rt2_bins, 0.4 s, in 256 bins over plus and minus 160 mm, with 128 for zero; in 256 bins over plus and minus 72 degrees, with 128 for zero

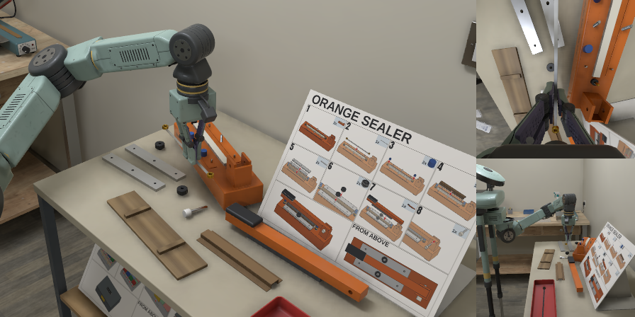R 648 -188 965, -1 -1 -100, 95 -30 0, 4. Base. Camera -86 -970 1630, 63 56 -53, 68 -73 3

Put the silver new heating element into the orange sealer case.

0 189 153 140 128 128 122 254 128 128 128
